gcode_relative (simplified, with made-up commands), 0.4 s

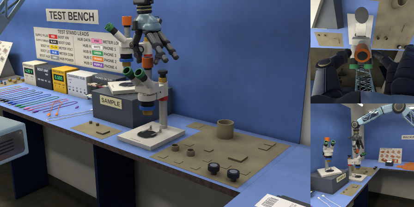R 858 26 346, 1 -5 -100, -9 -100 5, 62, tips 0 -44 176, 30 120 161, 0 41 178, -30 117 163. Base. Camera -322 -855 599, 78 56 -29, 58 -82 -2

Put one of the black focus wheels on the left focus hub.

G91 G1 X-0.3 Y-0.6 Z34.8 A-0.1 B0.1 C-0.5 S61.9
M100 (index) 0.0 1.1 -0.8
M100 (ring) 0.0 2.2 -2.1
